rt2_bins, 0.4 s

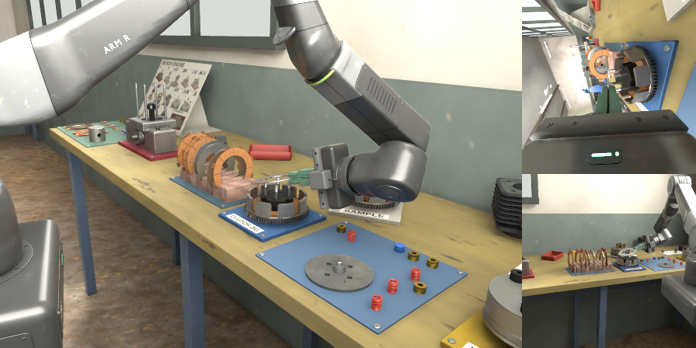R 600 121 100, -28 92 -28, 7 -27 -96, 1. Base. Camera 215 -562 360, 39 87 -31, 91 -41 2

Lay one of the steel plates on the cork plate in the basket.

0 128 128 127 128 128 128 254 128 128 128
